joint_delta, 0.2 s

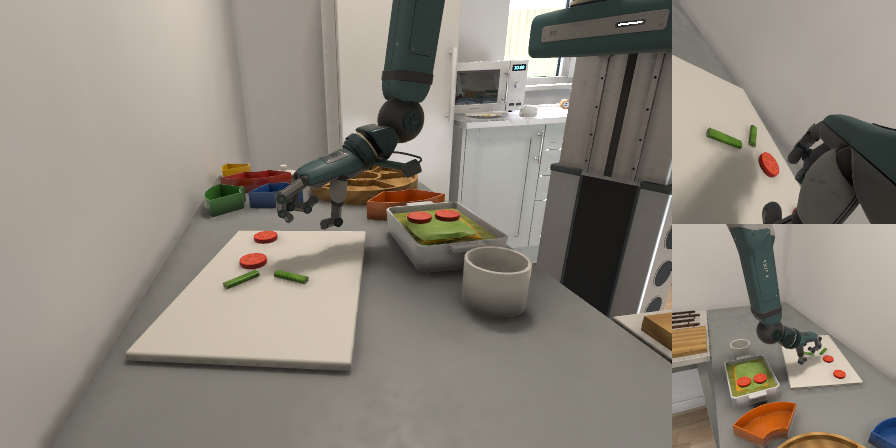R joints 4 72 99 -49 -6, 664 -35 60, 35 -9 -93, 94 1 35, 31, tips 16 15 108, 16 79 108, 6 44 74. Torso joints 865. Base. Camera 858 515 283, -39 -85 -36, -90 43 -4

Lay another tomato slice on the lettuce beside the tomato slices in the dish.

R505522375667531501t500501500i500501500m500500500
